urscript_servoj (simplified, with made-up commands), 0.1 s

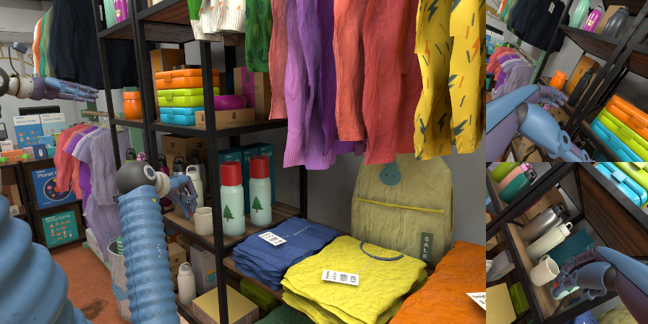R joints 20 12 -11 128 -19 -87 19, 687 -287 108, 37 -27 -89, 87 -22 43, 4, tips 15 30 144, 24 50 143, 6 47 141, -9 34 61. L joints 50 3 -13 116 26 -80 79, 776 2 446, 35 -89 -29, -94 -35 -4, 116, tips 15 27 139, 23 -111 142, 6 -111 142, -11 -111 137. Torso joints 319. Camera -141 -516 444, 97 8 -23, 7 -100 -5
right: servoj([0.3508, 0.2085, -0.1892, 2.2269, -0.3362, -1.5240, 0.3290])
right: rq_move(246)
right: set_thumb([0.015, 0.030, 0.144])
right: set_index([0.024, 0.050, 0.143])
right: set_middle([0.006, 0.047, 0.141])
right: set_ring([-0.009, 0.034, 0.061])
left: servoj([0.8704, 0.0504, -0.2192, 2.0213, 0.4510, -1.3971, 1.3839])
left: rq_move(0)
left: set_thumb([0.015, 0.027, 0.139])
left: set_index([0.023, -0.111, 0.142])
left: set_middle([0.006, -0.111, 0.142])
left: set_ring([-0.011, -0.111, 0.137])
set_torso([0.319])

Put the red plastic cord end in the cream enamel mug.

right: servoj([0.4452, 0.2265, -0.1904, 2.1090, -0.2649, -1.5179, 0.3438])
right: rq_move(255)
right: set_thumb([0.016, 0.036, 0.144])
right: set_index([0.023, 0.046, 0.141])
right: set_middle([0.006, 0.046, 0.140])
left: servoj([0.8702, 0.0508, -0.2188, 2.0224, 0.4518, -1.3977, 1.3839])
